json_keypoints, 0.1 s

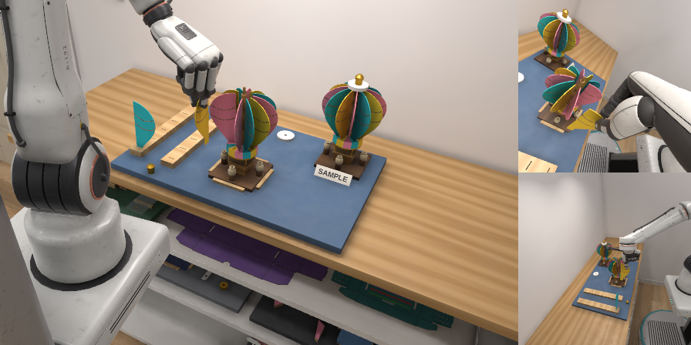R 475 -50 1110, 2 -2 -100, -20 -98 2, 0, tips 22 53 177, 24 71 178, 9 64 89, -14 61 80, -31 59 72. Base. Camera -405 -441 1613, 78 21 -59, 30 -95 5
{"arm": {"points": [473.3, -47.2, 1230.0, 477.4, -39.9, 1109.8, 473.5, -59.5, 1110.2], "thumb": [21.7, 53.1, 176.9], "index": [24.4, 70.8, 177.6], "middle": [9.0, 64.1, 88.9], "ring": [-14.2, 61.3, 79.8], "little": [-30.9, 58.9, 72.3]}, "base": [0.0, 0.0, 0.000]}

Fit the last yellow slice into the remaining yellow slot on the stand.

{"arm": {"points": [458.0, -72.8, 1237.4, 461.5, -68.8, 1117.1, 452.8, -86.8, 1117.9], "thumb": [23.7, 67.1, 172.9], "index": [24.4, 67.8, 176.6], "middle": [9.1, 63.3, 89.5], "ring": [-14.4, 61.7, 79.4], "little": [-30.1, 58.5, 72.8]}, "base": [-0.1, -0.2, 0.000]}
